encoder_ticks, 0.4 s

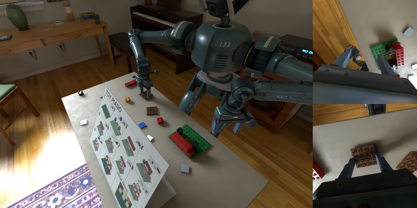R joints 75 75 -90 131 -103 82 -115, 325 -286 21, 0 -1 -100, 14 99 -1, 63. L joints 102 60 -99 122 96 -88 -75, 380 237 121, 0 0 -100, 70 -72 0, 78. Torso joints 250. Base. Camera 854 310 633, -54 -52 -66, -67 75 -4
2900,2899,1020,3538,872,2976,743,63,3208,2736,921,3433,3138,1044,1194,78,250,0,0,2048

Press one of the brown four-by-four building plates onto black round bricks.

2962,2734,1028,3501,923,3034,1060,49,3207,2736,920,3433,3137,1045,1194,78,250,0,0,2048
